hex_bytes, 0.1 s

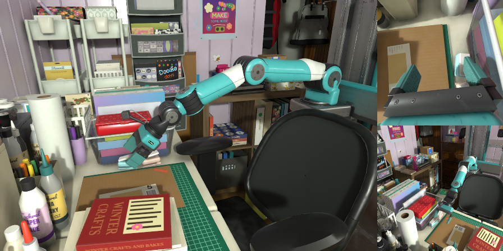R -198 379 760, -70 70 -14, -29 -10 95, 94. Camera 458, -1 35 94, 100 2 0

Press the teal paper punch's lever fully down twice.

7D8807831800800800000
